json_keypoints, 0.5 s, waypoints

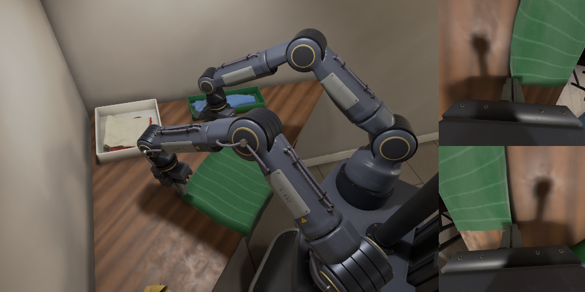R 538 -142 30, -33 5 -94, 93 -13 -33, 2. L 542 129 30, -33 -4 -94, -94 -11 33, 2. Base. Camera 225 520 889, 28 -55 -78, -87 -50 4
{"right": {"points": [577.3, -148.1, 143.6, 527.9, -140.2, 34.0, 548.2, -143.1, 26.8]}, "left": {"points": [581.8, 133.7, 143.1, 532.0, 127.5, 33.5, 552.4, 129.9, 26.3]}, "base": [0.0, 0.0, 0.000]}

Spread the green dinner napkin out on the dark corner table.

{"right": {"points": [634.1, -147.7, 138.7, 591.6, -141.0, 26.0, 613.9, -144.3, 19.8]}, "left": {"points": [638.1, 131.1, 138.3, 595.2, 126.0, 25.8, 617.5, 128.8, 19.5]}, "base": [0.2, 0.0, 0.000]}
